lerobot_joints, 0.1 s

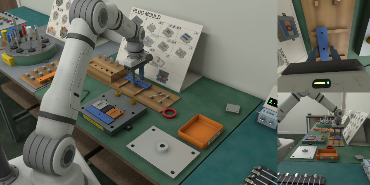R joints -35 40 86 0 54 -68, 559 347 30, 0 0 -100, -97 -23 0, 44. Torso joints 365. Camera -23 -626 729, 43 71 -56, 84 -54 -4
{"j1.pos": -34.9, "j2.pos": 39.6, "j3.pos": 86.1, "j4.pos": -0.3, "j5.pos": 54.1, "j6.pos": -68.2, "grip.pos": 40, "t1.pos": 364.7}

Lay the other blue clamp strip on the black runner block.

{"j1.pos": -34.9, "j2.pos": 39.7, "j3.pos": 86.1, "j4.pos": -0.3, "j5.pos": 54.1, "j6.pos": -68.2, "grip.pos": 3, "t1.pos": 364.7}
